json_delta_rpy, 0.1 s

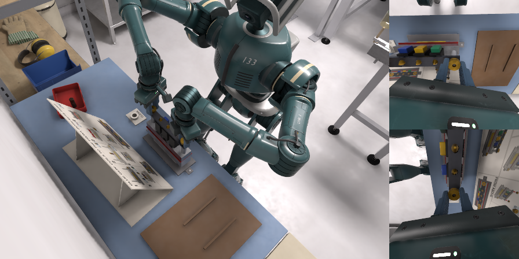R 420 -87 181, 0 0 -100, 97 25 0, 25. L 420 85 181, 1 1 -100, 24 97 1, 25. Base. Camera 759 438 984, -41 -38 -83, -74 67 6

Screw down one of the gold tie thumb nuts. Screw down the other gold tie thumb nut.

{"right": {"grip": 0.18}, "left": {"position": {"x": 1.7, "y": 1.3, "z": 1.0}, "rotation": {"roll": -0.2, "pitch": -0.4, "yaw": -0.2}, "grip": 0.18}}
